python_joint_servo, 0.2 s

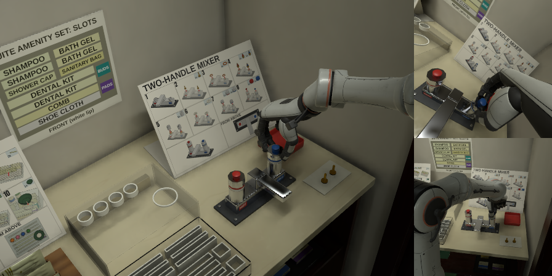R joints 20 5 114 17 33 -46, 616 -128 124, 0 1 -100, 100 -1 0, 36, tips 21 38 176, 33 97 178, 8 94 177, -14 58 84, -30 58 76. Torso joints 408. Base. Camera -11 595 964, 61 -47 -64, -64 -76 -6
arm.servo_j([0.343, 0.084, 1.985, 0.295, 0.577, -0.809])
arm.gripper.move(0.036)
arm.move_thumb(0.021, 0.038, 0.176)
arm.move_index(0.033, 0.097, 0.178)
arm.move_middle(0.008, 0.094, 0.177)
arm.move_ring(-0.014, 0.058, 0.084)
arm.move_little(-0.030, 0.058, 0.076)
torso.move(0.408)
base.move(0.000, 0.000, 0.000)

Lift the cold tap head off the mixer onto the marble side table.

arm.servo_j([0.341, 0.076, 1.977, 0.273, 0.593, -0.793])
arm.gripper.move(0.021)
arm.move_thumb(0.024, 0.066, 0.168)
arm.move_index(0.032, 0.082, 0.174)
arm.move_middle(0.008, 0.081, 0.173)
arm.move_ring(-0.015, 0.059, 0.081)
arm.move_little(-0.030, 0.059, 0.073)
